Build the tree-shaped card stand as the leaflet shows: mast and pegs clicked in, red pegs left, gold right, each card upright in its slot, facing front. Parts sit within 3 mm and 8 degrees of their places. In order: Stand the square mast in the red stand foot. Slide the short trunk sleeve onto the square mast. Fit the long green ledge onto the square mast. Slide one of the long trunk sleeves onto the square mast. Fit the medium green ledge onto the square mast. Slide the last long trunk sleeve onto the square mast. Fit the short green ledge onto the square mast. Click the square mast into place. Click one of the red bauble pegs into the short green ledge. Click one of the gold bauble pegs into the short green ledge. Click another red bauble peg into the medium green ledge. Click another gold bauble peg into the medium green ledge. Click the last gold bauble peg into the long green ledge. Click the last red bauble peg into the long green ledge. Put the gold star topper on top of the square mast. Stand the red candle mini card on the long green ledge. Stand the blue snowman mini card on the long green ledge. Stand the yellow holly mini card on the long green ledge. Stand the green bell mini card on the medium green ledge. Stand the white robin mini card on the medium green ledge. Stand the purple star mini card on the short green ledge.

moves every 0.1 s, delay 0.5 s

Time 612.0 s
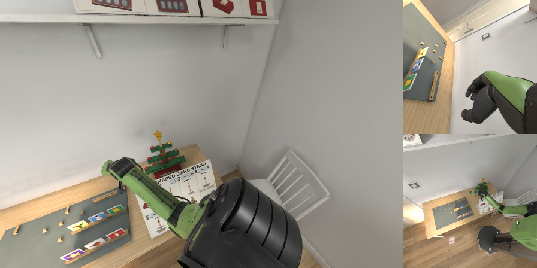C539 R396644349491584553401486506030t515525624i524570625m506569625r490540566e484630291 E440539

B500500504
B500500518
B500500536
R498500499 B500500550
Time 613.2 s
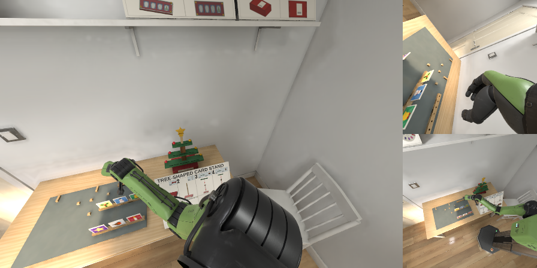C539 R396644349491584553401486506030t515525624i524570625m506569625r490540566e484630292 E440539

hold
hold
hold
Rt500498501i500502501m500499500
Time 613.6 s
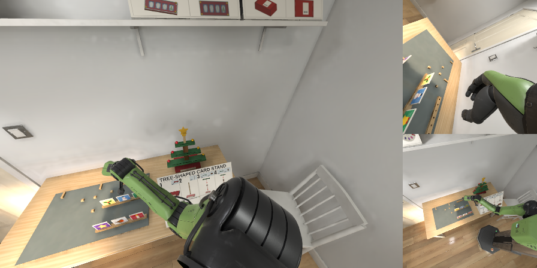C539 R396644349491584553401486506030t515525624i524570625m506569625r490540566e484630291 E440539

Rt500490502i498512502m499491494
Rt499477502i495524502m499476475
Rt500472500i495529499m500477460
Rt500473497i494523496m501487461
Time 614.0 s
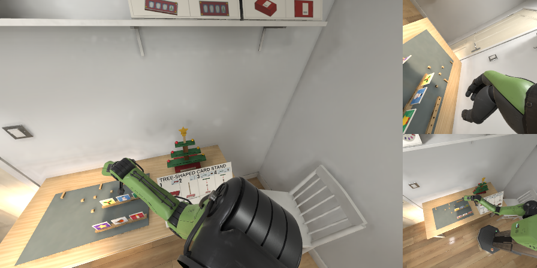C539 R396644349491584553401486506030t515525624i524570625m506569625r490540566e484630291 E440539

Ri495512496m501496477
hold
Rm500499495
hold
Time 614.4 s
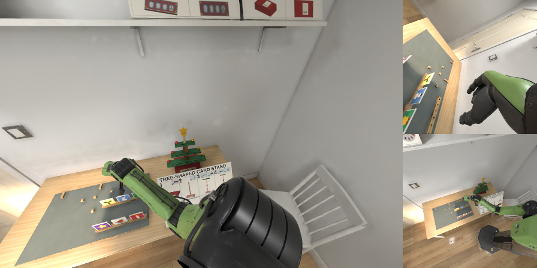C539 R396644349491584553401486506052t514504627i520593628m505547601r490540566e484630291 E440539

hold
R503509487503495500500t500510502i500495501
R507518474507491500500i500495501
R512522467510488500500t500509501
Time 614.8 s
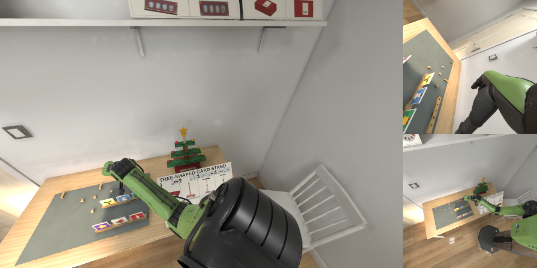C539 R396644349491584553401486506070t515488623i515602625m506543577r490540566e484630291 E440539

R514521464511488500500t500505500i500502499
R517520463511488500500t500504500
R519517464512489500500i500505498
R521514466512491500500t501507501i500501500m500500499
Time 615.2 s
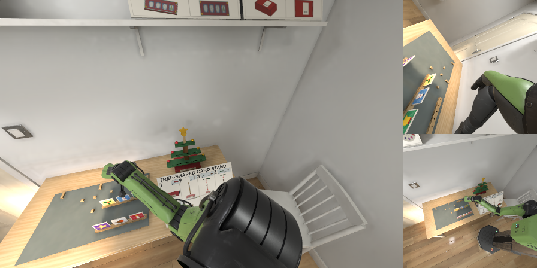C539 R397648344488582557401486499060t515495624i515596627m506543575r490540566e488633286 E440539

R521510471510493500500t500501500i500506498
R513505483506496500500i500504498
R504502495
hold
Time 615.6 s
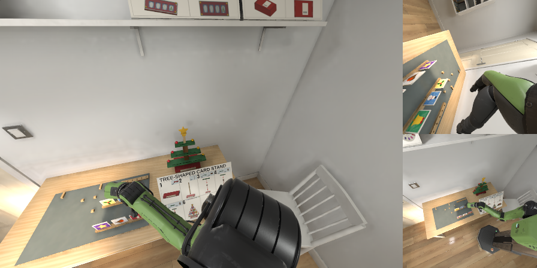C539 R404656329477571567403488479053t515500625i515593627m506543575r490540566e500639270 E440539

Rt500499500
R500500500500500500500
Rt500505500i500503499
Rt501518500i500490501m500500498r500500498
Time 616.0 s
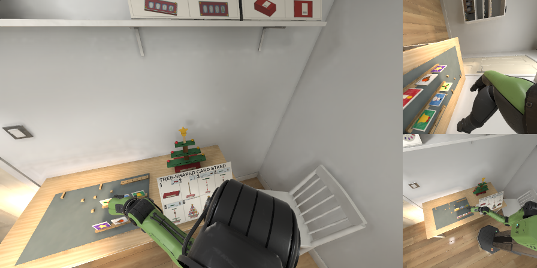C539 R409658321472564572405490472052t515502625i515594627m506543574r490540566e507640260 E440539

Rt502530498i501477501m500500497r500500497
Rt500494500i500511498m500500501r500500501
R499508500500500499500i499517497
R497525501499500498500t499496501i499503498
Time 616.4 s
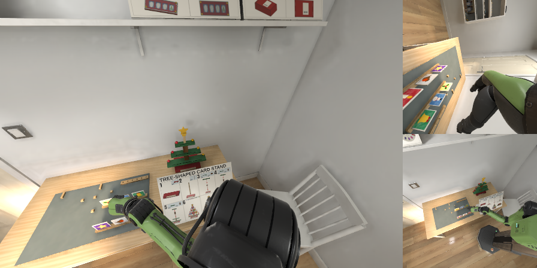C539 R409658321472564572405490472052t515502625i515593627m506543574r490540566e507640260 E440539

R497540501499500496500t500510499i499485499
R499548501499499496500t500505499i500491498
R501551500499500496500t500489499i500509498
R502551499498500496500t500485500i500513499
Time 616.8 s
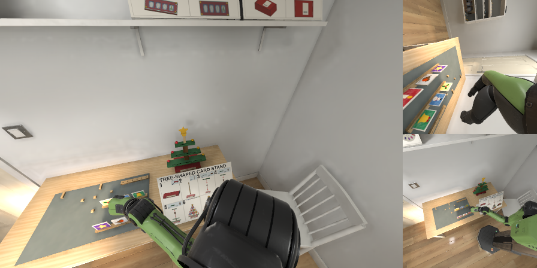C539 R409659321473564572405491472044t515509625i516592628m506543574r490540565e507640260 E440539

R502547499498500496500
R501540499498500497500
R500533499i500501500
R499525499499500499500
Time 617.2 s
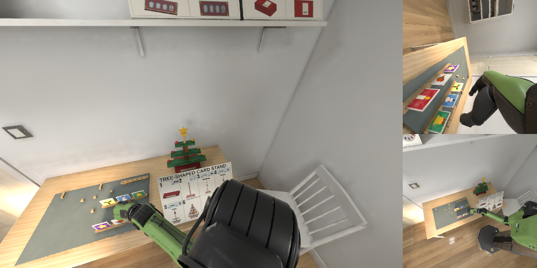C539 R409679322476567571404496472037t515512625i515583626m506543574r490540566e507640262 E440539

R500519499499500499500
R500514499499500499500
R500509499499500499500
hold
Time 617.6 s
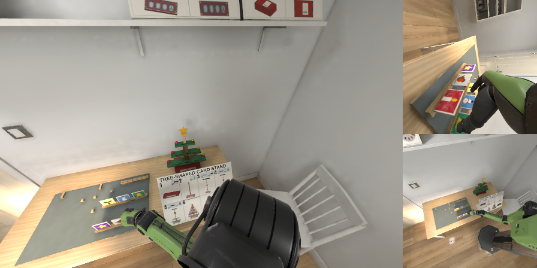C539 R410697321479569569404499472052t515501625i515592625m506543574r490540566e504640265 E440539

hold
hold
hold
Rt500502500i500496500
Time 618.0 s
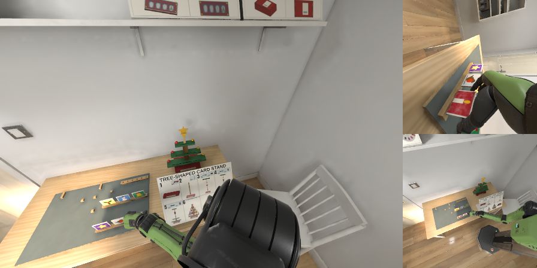C539 R410704321480570568404500472052t515501625i515592625m506543574r490540566e502640267 E440539

Rt500503500i500495500
hold
Rt500503500i500501500
Rt500503500
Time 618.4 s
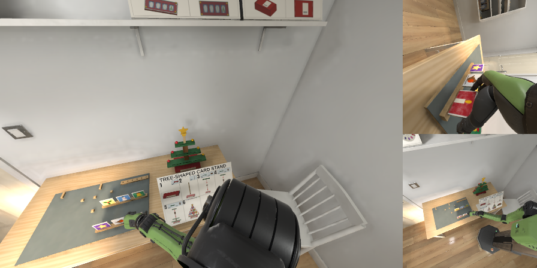C539 R410704321480571568404500472052t515501625i515592625m506543574r490540566e502640267 E440539

Rt500503500
Rt500503500
Rt500503500
hold
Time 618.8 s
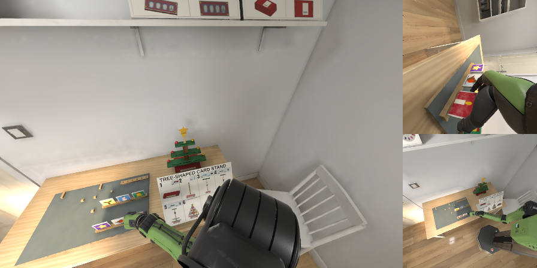C539 R410704321480571568404500472048t515504625i515589625m506543574r490540566e502640267 E440539

Rt500503500
Rt500499500i501498500
Rt500504500i501492501m500500499r500500499
Rt500510500i501487501m500500497r500500497
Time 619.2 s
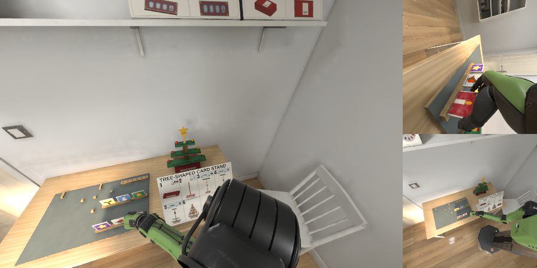C539 R410704321480571568404500472045t515507625i515591625m506543574r490540566e502640267 E440539

Rt500513499i500487500
Rm500500497r500500497
Rt501512499m500500497r500500497
Rm500500497r500500497
Rm500500497r500500497
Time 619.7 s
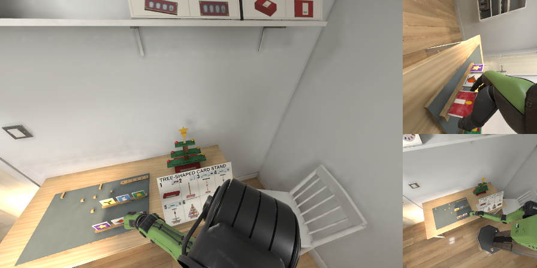C539 R410704321480571568404500472044t515507625i515589626m506543574r490540566e502640267 E440539

hold
Rm500500497r500501497
R500498500
R500495500m500500497r500501498
R500491500
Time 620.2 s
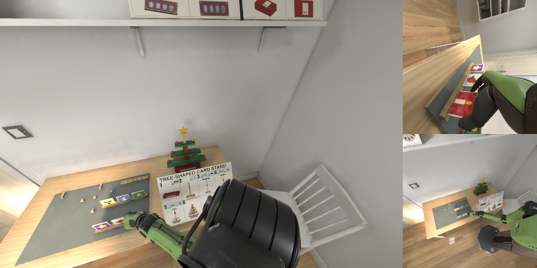C539 R410704321480571568404500472043t515508624i515588625m506543568r490540560e502640267 E440539

R500487500m500501498r500501499
R500482500
R500476500
R504467502499502502500m500501499r500501499
R511459505498504504500
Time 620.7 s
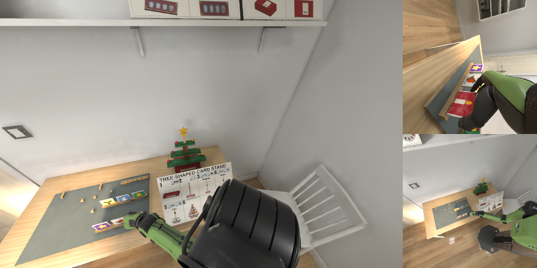C539 R410702321480571568404500472043t516508624i515588625m506543565r490541557e502640266 E440539

R523457509496507506500
R533460511494510509500
R539466509493511512500
R542471505493511514500
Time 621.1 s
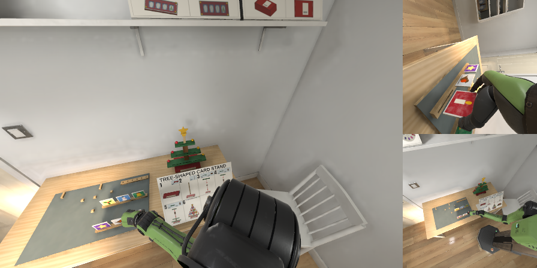C539 R410693321480571568404500472043t516508624i515588625m506544563r490542557e506640264 E440539

R546480497493508515500
R549489490494505515500
R551500484496500513500
R550508480498497510500
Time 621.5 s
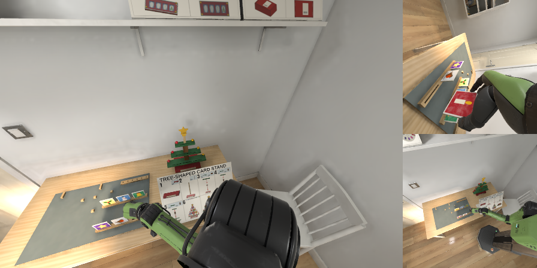C539 R421676324480573565402487485043t516508624i515588625m506545563r490543556e520641264 E440539

R548514478500494508500
R546514477500493507500
R547511475499492506500
R547505474498491506500
